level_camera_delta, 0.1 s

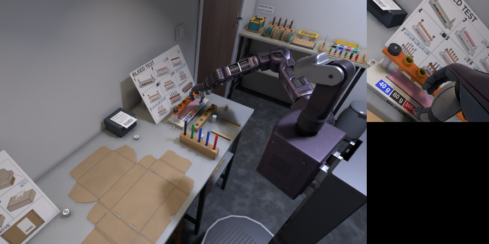R 90 719 930, -1 100 1, -83 -1 55, 31, tips 13 17 104, 20 61 105, 6 62 106, -8 34 55, -18 33 50. Base. Camera 843, 2 69 73, 100 -3 0

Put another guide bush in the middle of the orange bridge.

R541526491499500500501t500500500i500501500m500500500r500500500l500500499
